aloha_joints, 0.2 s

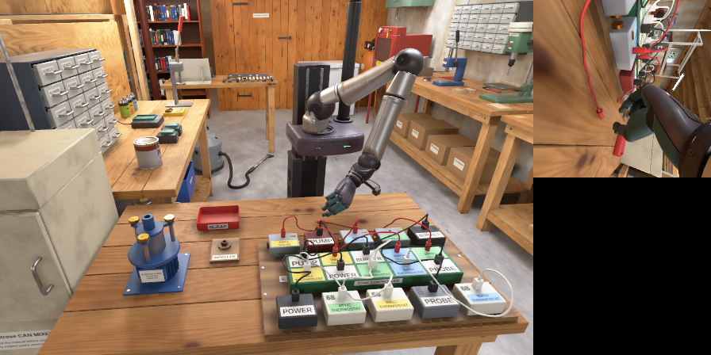R joints -48 59 -25 126 95 -38 -62, 386 -68 57, -22 -74 -64, 96 -29 0, 11, tips 15 29 124, 15 65 125, 6 44 74, -10 40 66, -22 39 60. Torso joints 773. Base. Camera 1284 -422 670, -88 14 -45, 16 99 -1
[-0.830, 1.036, -0.438, 2.206, 1.655, -0.657, -1.079, 0.11, 0.015, 0.029, 0.124, 0.015, 0.065, 0.125, 0.006, 0.044, 0.074, -0.010, 0.040, 0.066, -0.022, 0.039, 0.060, 0.773, 0.000, 0.000, 0.000]

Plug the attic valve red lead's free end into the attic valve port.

[-0.822, 1.103, -0.423, 2.172, 1.640, -0.651, -1.030, 0.11, 0.015, 0.028, 0.124, 0.014, 0.065, 0.125, 0.006, 0.044, 0.074, -0.010, 0.040, 0.066, -0.021, 0.039, 0.060, 0.773, 0.000, 0.000, 0.000]
